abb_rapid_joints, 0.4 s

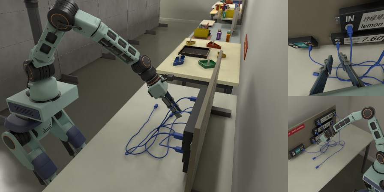R joints 18 39 40 104 98 -21 69, 675 146 118, 61 13 -78, 21 -98 0, 28. Torso joints 302. Base. Camera 845 -712 666, -32 82 -48, 93 38 2
MoveAbsJ [17.6,38.6,40.4,104.0,98.2,-20.8,68.7], vmax, fine, tool0;
g_MoveTo 27.8;
Set_torso [302.3];
Set_base [0.0,0.0,0.0];

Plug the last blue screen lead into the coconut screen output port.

MoveAbsJ [24.8,33.8,41.7,113.7,84.1,-4.9,69.0], vmax, fine, tool0;
